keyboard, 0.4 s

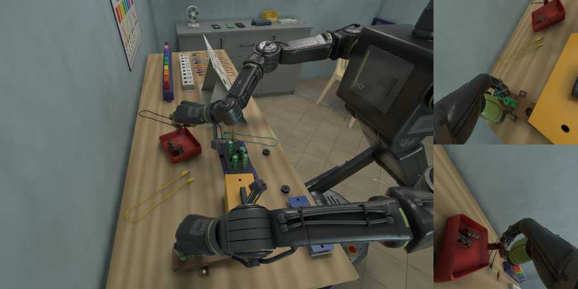R -129 460 623, -35 73 59, -93 -36 -10, 11, tips 15 34 124, 23 60 125, 6 59 124, -10 43 56, -22 42 51. L -38 498 210, 0 100 0, 89 0 -46, 27, tips 15 -26 125, 23 -68 126, 6 -68 126, -10 -40 66, -22 -39 60. Base. Camera 566, 0 67 74, 100 0 0

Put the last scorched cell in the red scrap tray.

R> d1 f36 s2 x11 thumb 0 2 -1 index 0 -2 -1 middle 0 -2 -1
